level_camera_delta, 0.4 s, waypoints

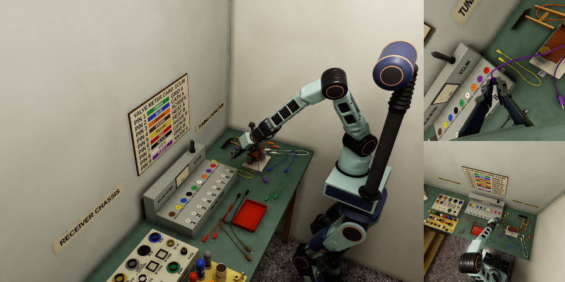R 107 1053 1419, -49 80 35, 83 32 46, 11. Base. Camera 1226, 0 56 83, 100 0 0

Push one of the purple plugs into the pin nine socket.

R481524499532490485489
